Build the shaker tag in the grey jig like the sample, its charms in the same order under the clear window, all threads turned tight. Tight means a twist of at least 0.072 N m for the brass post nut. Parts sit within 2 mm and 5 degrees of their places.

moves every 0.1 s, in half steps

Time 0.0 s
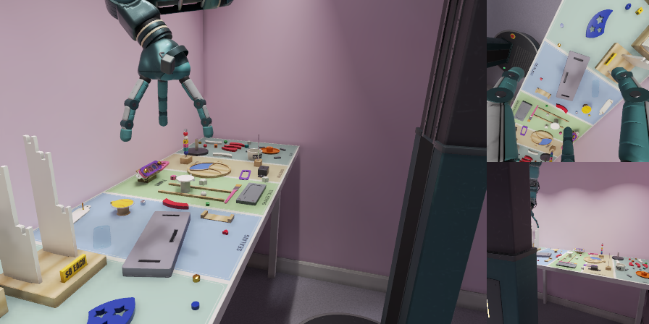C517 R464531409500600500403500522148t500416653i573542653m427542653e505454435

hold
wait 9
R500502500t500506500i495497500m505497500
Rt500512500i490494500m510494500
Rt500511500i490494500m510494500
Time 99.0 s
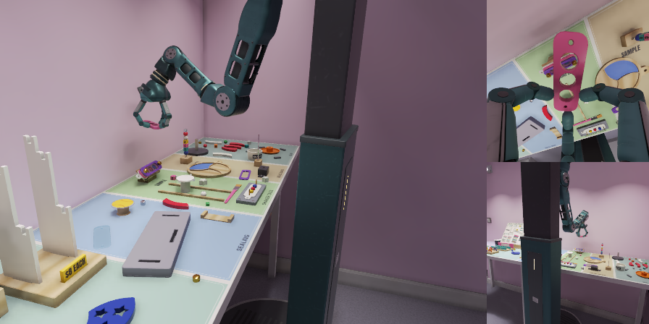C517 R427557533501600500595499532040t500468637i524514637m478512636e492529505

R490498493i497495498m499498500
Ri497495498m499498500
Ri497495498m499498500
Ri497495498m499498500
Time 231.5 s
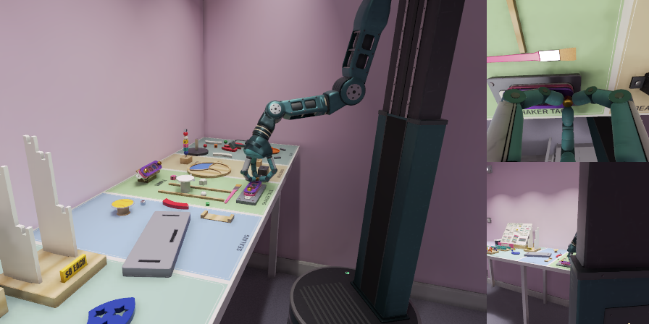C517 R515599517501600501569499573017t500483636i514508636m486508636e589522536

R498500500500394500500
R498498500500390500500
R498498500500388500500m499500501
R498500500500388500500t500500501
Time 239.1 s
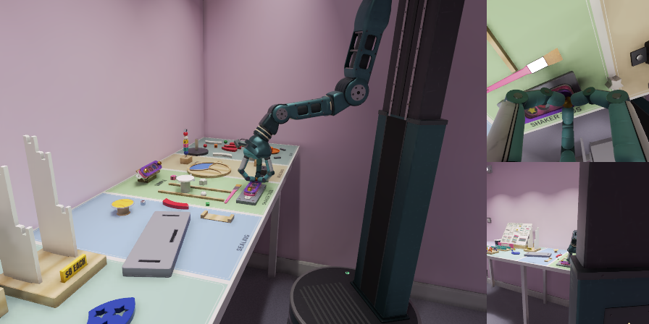C517 R515599517501600500594499535011t500486636i512507636m489507636e593522535

Ri497497498m502497498
Rt500501499i499498499m501499499
R500500500500498500500t500499500i500500501m499500500
R500498500500494500500i501501500
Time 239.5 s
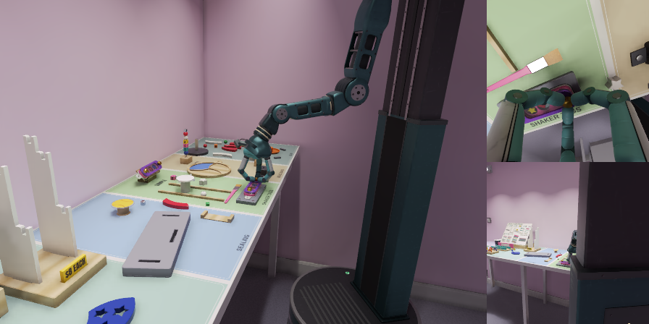C517 R515599517501600500594499535012t500485636i513507636m488507636e593522535

R500498500500490500500t500498500i502501500m498501500
R500498500500478502500t500498500m498501500
R500498500500464500500i502501500
R500500502500442500500
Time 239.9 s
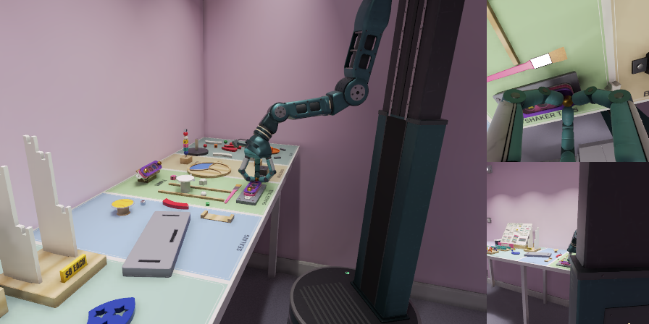C517 R515599517500600501587499550017t500483636i514508637m486508637e593522536

R500500502500422500500m499501500
R498500500500408500500
R498500500500396500500
R498500500500390500500
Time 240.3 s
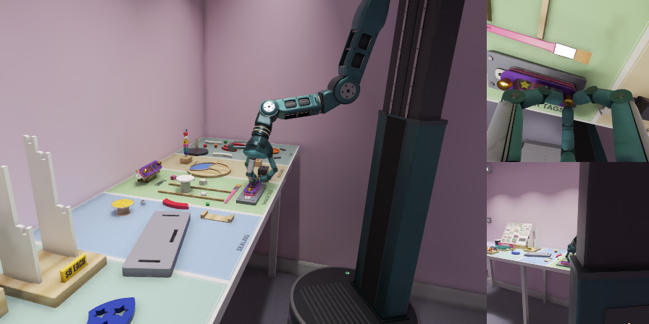C517 R515599517500600501538499592018t500483636i515509637m485509637e585521536

R498498500500388500500
R498498502500388500500
R498500502500388498500
R498500500500388498500
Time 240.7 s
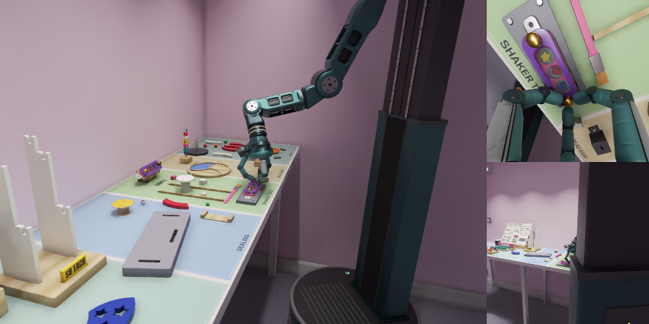C517 R515599517499600501458499591018t500483636i515509637m485509637e569516536

R498500498500388498500
R500500498500388500500
R500498500500388500500
R502498500500388500500
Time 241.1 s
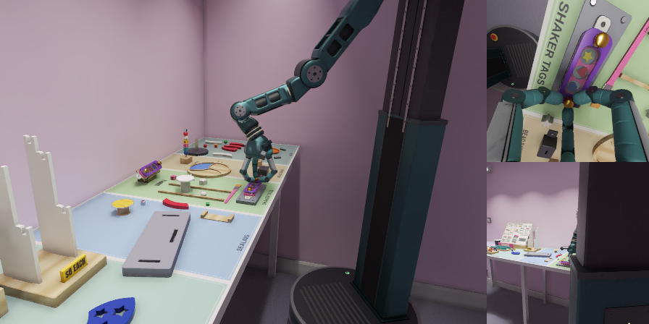C517 R515599517499600500405499530018t500483636i515509637m485509637e555507531

R500498498500388498500
R500500498502388498500
R500500498500388500500
R502500498500388500500
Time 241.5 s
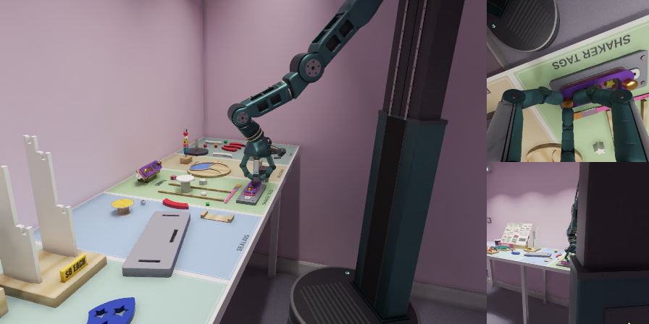C517 R515599517500600499413500450018t500483636i515509637m485509637e553505523

R502500500500388500500
R500500500500388502500
R502500500500388502500
R502500500502388500500
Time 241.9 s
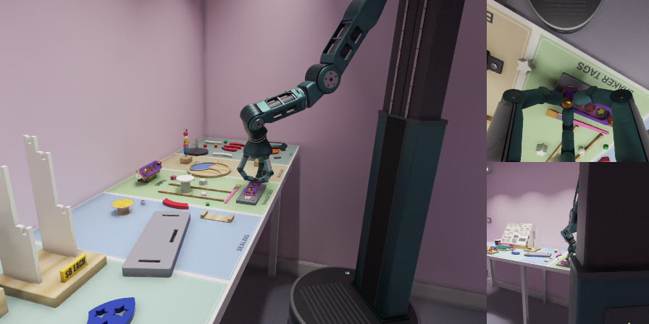C517 R515599517500600499479499402018t500483636i515509637m485509637e567513523

R502500500502388500500
R500500500500388502500
R502500500500390502500
R502500502500390500500
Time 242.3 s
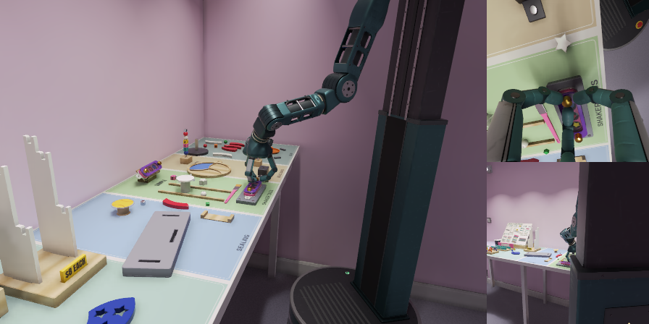C517 R515599517501600500558500418018t500483636i515509637m485509637e582520528

R502500502500388500500
R502502500498392500500
R500502500498406500500
R500500500500416502500
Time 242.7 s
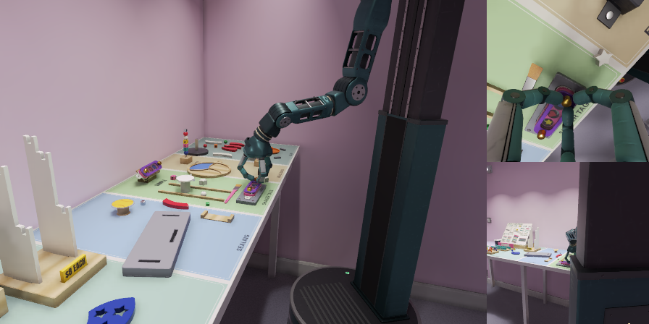C517 R515599517502600500598498482019t500482637i515509637m485509637e592522533

R498500502500438502500
R498500502500470502500
hold
hold
